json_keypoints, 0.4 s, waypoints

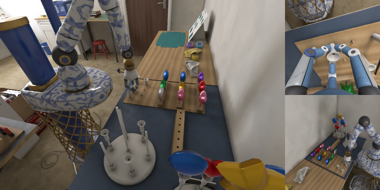R 317 168 32, 1 1 -100, 70 71 1, 10, tips 0 -13 147, 12 6 148, -11 6 147. Base. Camera 601 -533 600, -23 73 -64, 97 24 -7
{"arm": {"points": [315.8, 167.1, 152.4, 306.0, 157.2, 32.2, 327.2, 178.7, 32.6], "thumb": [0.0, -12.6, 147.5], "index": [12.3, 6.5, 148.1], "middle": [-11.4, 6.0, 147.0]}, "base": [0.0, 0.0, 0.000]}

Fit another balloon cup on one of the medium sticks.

{"arm": {"points": [315.4, 166.3, 174.2, 309.3, 160.1, 54.1, 323.4, 174.3, 54.3], "thumb": [0.0, -6.0, 144.0], "index": [-2.1, -1.1, 139.9], "middle": [-0.5, 2.4, 141.1]}, "base": [0.1, 0.1, 0.000]}
